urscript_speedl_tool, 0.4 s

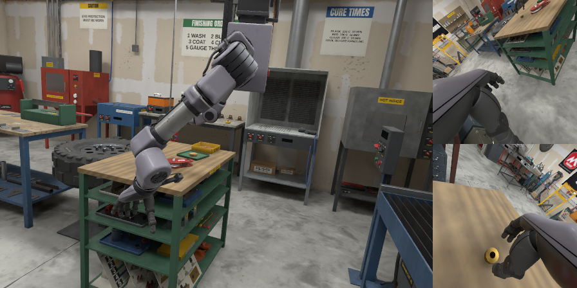R -378 463 1716, 0 100 1, -98 0 -20, 56, tips 15 11 124, 24 82 125, 5 82 125, -14 83 122, -36 83 110. L -184 415 751, 6 100 -1, 67 -4 -74, 96, tips 15 20 118, 27 -113 120, 5 -115 121, -17 -114 117, -41 -110 98. Base. Camera 536, 2 21 98, 100 -9 0

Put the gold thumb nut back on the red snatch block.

speedl(in_tool([0.002, 0.003, 0.087, 0.00, 0.00, 0.00]), a=5) # right
rq_move(106) # right
set_thumb([0.000, 0.000, 0.000]) # right
set_index([0.000, 0.000, 0.000]) # right
set_middle([0.000, 0.000, 0.000]) # right
set_ring([0.000, 0.000, 0.000]) # right
set_little([0.000, 0.000, 0.000]) # right
speedl(in_tool([0.000, 0.000, 0.000, 0.00, 0.00, 0.00]), a=5) # left
rq_move(1) # left
set_thumb([0.000, 0.000, 0.000]) # left
set_index([0.000, 0.000, 0.000]) # left
set_middle([0.000, 0.000, 0.000]) # left
set_ring([0.000, 0.000, 0.000]) # left
set_little([0.000, 0.000, 0.000]) # left
set_base([0.000, 0.000, 0.000])
